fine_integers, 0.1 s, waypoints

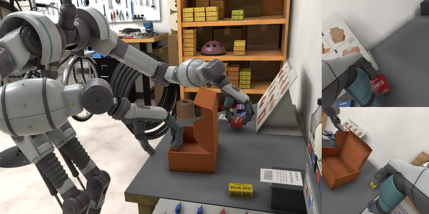R 659 -349 176, 22 15 -97, 80 53 26, 50, tips 21 23 153, 29 93 155, 6 93 154. L 796 227 50, 0 0 -100, -100 1 0, 45, tips 21 -24 153, 30 -89 155, 5 -90 155. Base. Camera 993 -1142 591, -36 87 -32, 93 37 -6
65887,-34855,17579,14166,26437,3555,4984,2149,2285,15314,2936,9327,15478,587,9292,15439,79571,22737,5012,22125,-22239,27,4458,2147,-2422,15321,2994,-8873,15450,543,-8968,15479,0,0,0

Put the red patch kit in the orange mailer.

65818,-34847,17604,14265,26435,3442,5012,2141,2316,15313,2942,9257,15476,610,9248,15443,77056,21366,8612,22133,-22235,-38,2977,2170,-3311,15204,2982,-8241,15345,550,-8644,15406,-2,0,0
